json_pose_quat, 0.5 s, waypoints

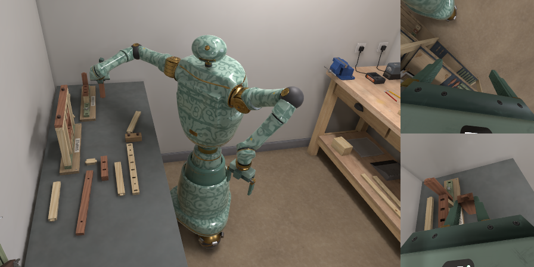R 260 -677 1027, -44 -63 -64, -82 58 -1, 31. L 310 423 927, 0 0 -100, 1 100 0, 110. Base. Camera 1298 933 2021, -64 -49 -60, -65 76 7
{"right": {"position": [0.260, -0.677, 1.027], "rotation": [0.375, 0.415, -0.805, 0.197], "gripper": 0.031}, "left": {"position": [0.310, 0.423, 0.927], "rotation": [0.002, 0.003, 1.000, 0.000], "gripper": 0.110}, "base": [0.000, 0.000, 0.000]}

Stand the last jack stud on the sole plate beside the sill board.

{"right": {"gripper": 0.000}, "base": [0.039, 0.054, -0.002]}
